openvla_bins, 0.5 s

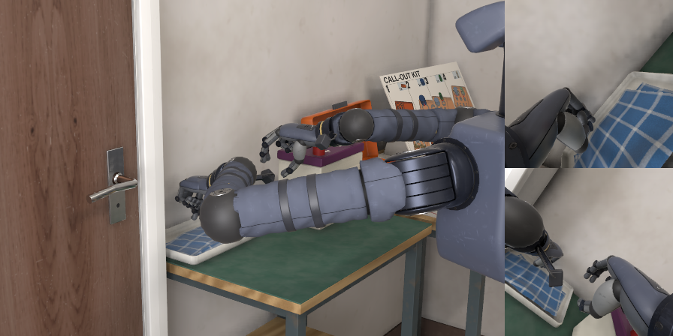R 53 -9 1908, -43 73 54, -75 -62 25, 40, tips 15 19 124, 24 74 125, 7 74 125, -10 40 66, -22 39 60. L -133 110 1930, -33 81 48, 52 58 -63, 0, tips 21 -44 81, 18 -48 125, 6 -43 75, -10 -40 66, -23 -39 60. Base. Camera 687, 0 -96 -27

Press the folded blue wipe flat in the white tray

128 128 128 128 128 128 105 128 128 128 128 128 128 128 128 128 128 128 128 128 128 128 122 145 139 128 128 128 0 128 128 128 128 128 128 128 128 128 128 128 128 128 128 128 128 128 128
